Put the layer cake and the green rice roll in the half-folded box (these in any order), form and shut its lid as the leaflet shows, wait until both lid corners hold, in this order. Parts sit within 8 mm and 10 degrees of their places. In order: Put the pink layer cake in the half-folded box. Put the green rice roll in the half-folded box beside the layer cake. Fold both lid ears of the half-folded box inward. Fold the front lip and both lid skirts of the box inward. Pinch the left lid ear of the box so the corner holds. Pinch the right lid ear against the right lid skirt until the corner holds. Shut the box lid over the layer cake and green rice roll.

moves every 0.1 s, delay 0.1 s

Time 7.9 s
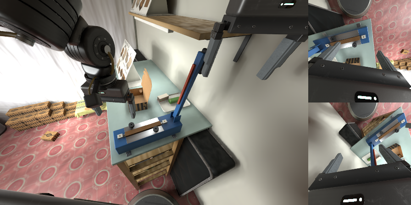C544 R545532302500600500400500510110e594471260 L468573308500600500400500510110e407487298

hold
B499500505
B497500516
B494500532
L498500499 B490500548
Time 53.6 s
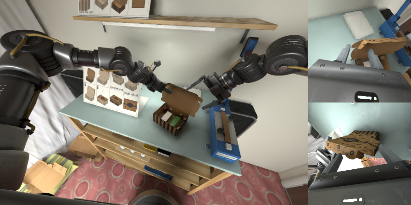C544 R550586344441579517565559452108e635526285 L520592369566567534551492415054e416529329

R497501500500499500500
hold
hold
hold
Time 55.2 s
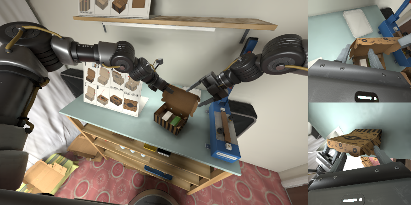C544 R548585344442579519564559450082e634525287 L521589366562570535555492417054e419525328

R499499500500501499500
L500500499500499500500
hold
hold
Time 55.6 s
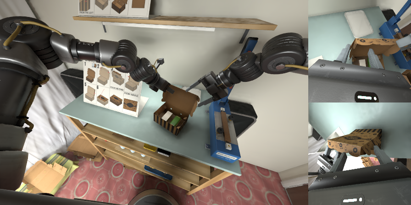C544 R547585344443580520563558449082e633525287 L522589365560571538559493419054e421522328

hold
hold
R498501500500501500495 L500500502501495501490
R497502500500502500490 L500500504502490502478
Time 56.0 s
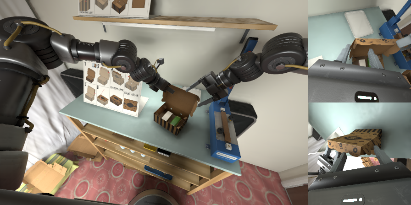C544 R547585344443580520563558449082e633525287 L522589365560571538559493419054e421522328

R496503500500503500500 L500500505503488502500
R497503499 L499501506502488502465
R498502499 L498502506502488502500
L497502506502489503500
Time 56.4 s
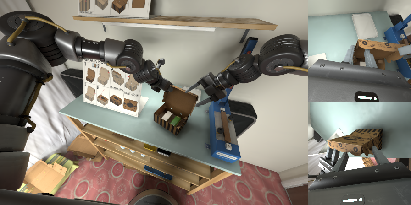C544 R546586344444580521562558446072e632525288 L521589367552571548570497429024e426520327

L498501504502493502500
hold
R499500500
L500500500500500500482
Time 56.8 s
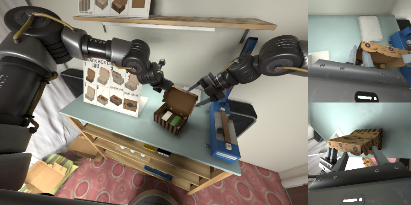C544 R546586344444580521562558447072e632525288 L521589369545571555577500437018e431518327

hold
R500500500500501500500 L500500499
hold
hold
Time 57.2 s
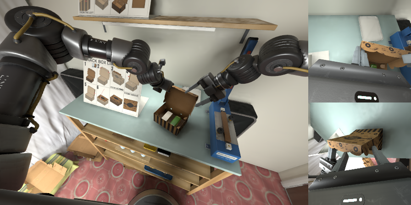C544 R546586344444580521562558446072e632525288 L521589369545571555578500437001e432518327

hold
L500500500499500500540
L500500500499500500540
L500500500500500500540
L500500500500500500539
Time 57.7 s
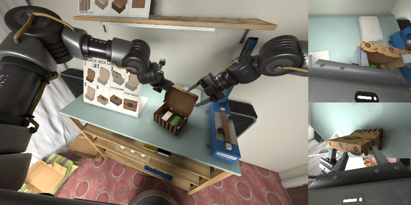C544 R546586344444580522561558446072e632525288 L521589369544571555577500437006e432518327

hold
hold
hold
hold
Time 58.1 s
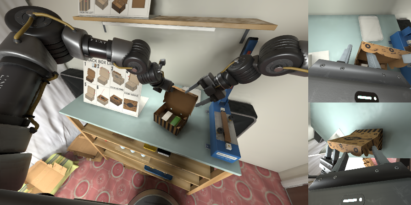C544 R546586344444580522561558446072e632525288 L521589369544571555577500437045e432518327

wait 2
R508493491501501496494
R515486483502502492500
R513486481505504484500
R506491484507505476500e471456503 L500498498500501500489
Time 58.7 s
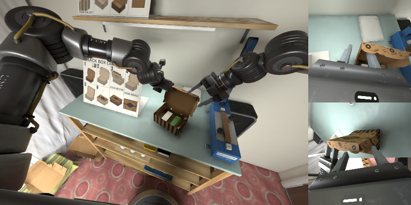C544 R549584341448582523563555446066e633522285 L521590369544571555577500437045e432518327

R500497492508507470500e449448515 L500498497499506499500
R496501500510508468500e432449521 L499498496498510498475
R495502503511508468500e419455523 L499499498498508498500
R495501503511508468500e405456517 L500499499
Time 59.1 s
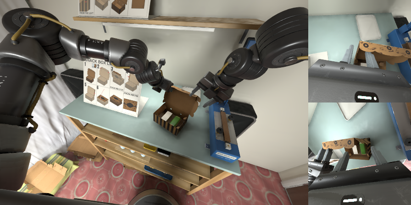C544 R550582337484592537575535445066e616504289 L521589368549571550573499431029e428519327

R497500502511508468500e389456506
R498499501512507469500e384466498
R497498501510506474500e400481493
R496499501508505481500e421493491
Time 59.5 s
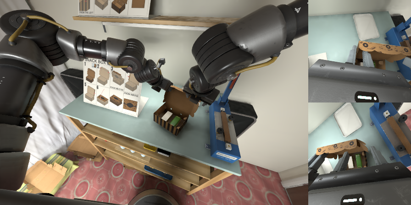C544 R549583338528582550579510440066e575487293 L521589368551571548571497429020e427520327

R499500501505503489500e454498493
hold
R502500500
hold
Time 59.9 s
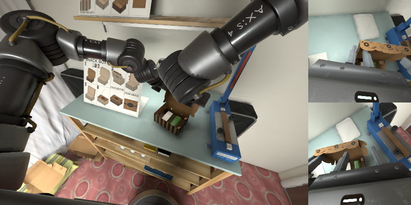C544 R548582338544571554577500437066e554486290 L522589368551571548571497429020e428520327

hold
hold
hold
R500500500 L500501500
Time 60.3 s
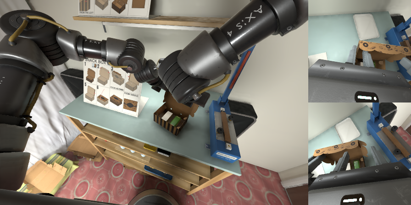C544 R548582339544571554577500437066e554486290 L521589368551571548571497429020e427520327

L500501500
hold
R499500500
hold
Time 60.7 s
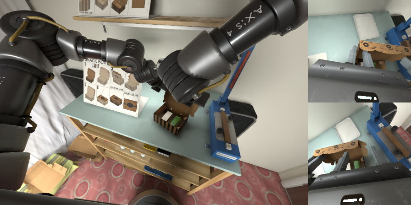C544 R548582339544571554577500437066e553486290 L521589368551571548571497429020e427520327

hold
R506509506500500500494
R510517513
R512520515 L500500500
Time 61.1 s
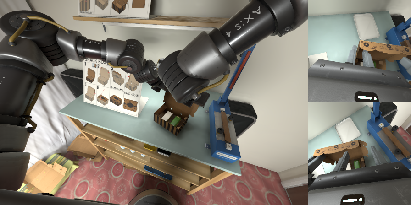C544 R548583340544571554577500437066e554487292 L521589368551571548571497429020e427520328

R510517513
R506509507
hold
hold
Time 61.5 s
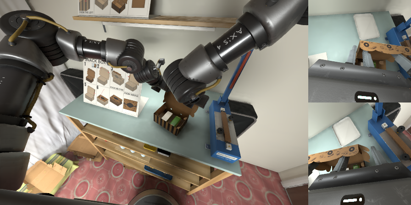C544 R552590344544572554577500437066e556492297 L521589368551571548571497429020e427520327

R500500499500500500482
hold
hold
hold
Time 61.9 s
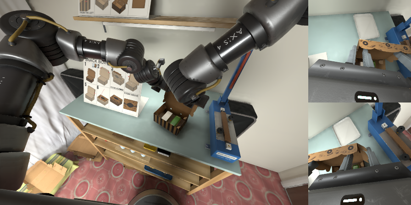C544 R552590344544571554577500437042e556492297 L521589368551571548571497429020e427520327

R500499499500500500480
R499499499
R498498499500500500472
hold
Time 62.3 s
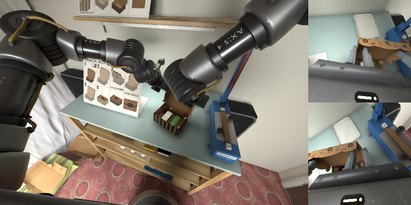C544 R552590344544571554577500437022e556492297 L521589368551571548571497429020e427520327

R500499499
hold
R500499499500500500500
hold
hold
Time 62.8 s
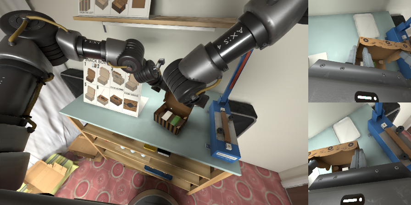C544 R552590344544572554577500437000e556492297 L521589368551571548571497429020e427520327

hold
hold
R501499500
hold
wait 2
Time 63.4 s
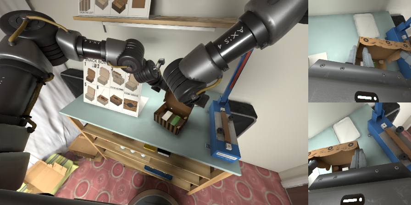C544 R552589344544572554577500437000e556492297 L521589368551571548571497429020e427520327

R500500500500500500540
R500500499500500500540
R500499499500500500540
R500499500500500500540
R500500500500500500527
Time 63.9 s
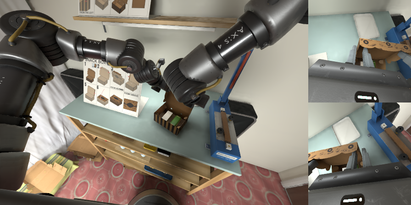C544 R552589344545572554577500437023e556492297 L521589368551571548571497429020e427520327

hold
hold
hold
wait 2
R498488487500500501500 L493489493
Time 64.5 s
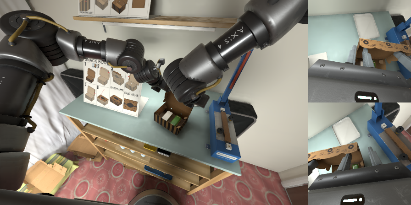C544 R552589344545572554577500437050e556492297 L521589368551571548571497429020e427520327

R498476475499500502500 L486478486499500501500e487479489
R505469466497500503500 L487471484498499502500e491473486
R513469462494500505500e535469466 L494471487496499504500
R521472464491500507500e550472464 L510476498493498507500
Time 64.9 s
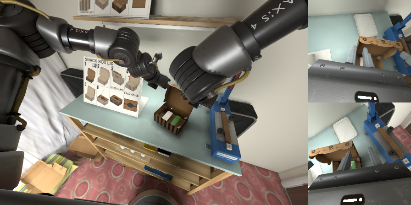C544 R553580334542574552578500437050e561484290 L517580363550573547571497430020e424513324

R525474469489500509500e559478463 L523483510491496510480
R525477474489500509500 L531494518489496512500
R521480477490500508500 L531502521489496512500
R512487484493500505500 L525511520491496510500
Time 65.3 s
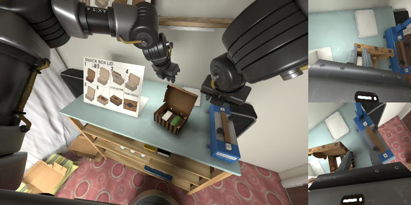C544 R562570321533585541578501437050e581475275 L525575367536585538575498433009e438506321

L517515517494496507500
L508511512497498504500
L502504506
hold
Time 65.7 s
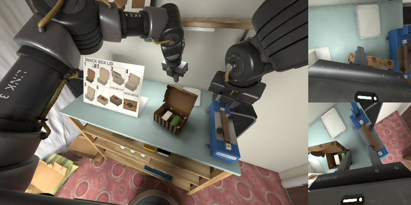C544 R564568319530588538578500437050e590474269 L532580373527591532577500436000e458509320

hold
hold
hold
hold
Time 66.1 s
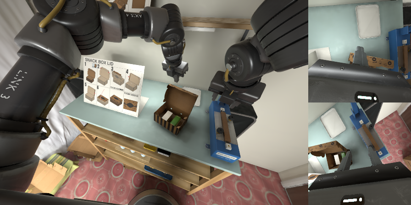C544 R564568319530588538578500437050e590474270 L532580373527590533577500436000e459509320

R500500501 L500500501
L501500501
hold
hold
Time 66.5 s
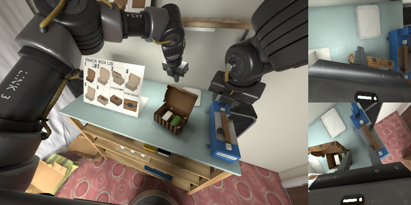C544 R564568319530588538578500437050e590474270 L532580373527590533577500436000e459510320

hold
hold
L505509499
L511518497
L514521492
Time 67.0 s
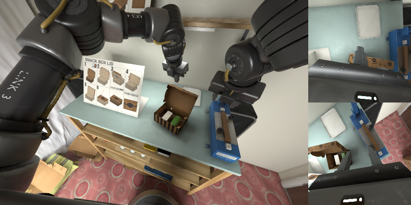C544 R564568319530588538578500437050e590474270 L533581373527590533577500437000e460510320

L513516488
R500500500 L503507481
L492499476
L482496470499500501500
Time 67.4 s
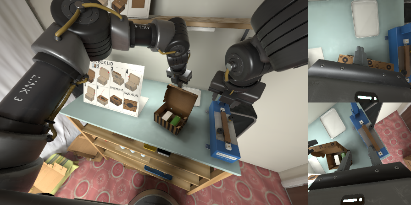C544 R564568319530588538578500437050e590474270 L537588369527591533577500436000e462513321

L477499466497500502500
L475505464496500503500
L476512465495500504500e482494500
L477520467494500505500e487499501
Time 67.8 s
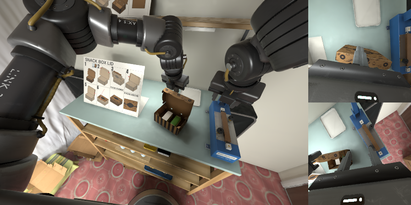C544 R564568319530588538578500437050e590474270 L529587356525592531577500437000e453509321

L479525469494500505500
L481531473494500505500
L485535478494500505500
L489536484494500504500
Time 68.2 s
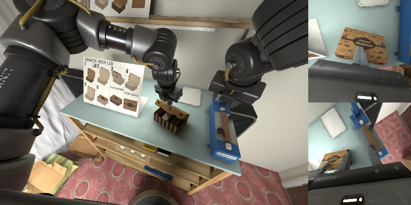C544 R564567319530588538578500437050e590474270 L520596343519595524577500437000e449510323

L493533489495500504500
L495525494496500503500
L497518497
L499509499499500501500
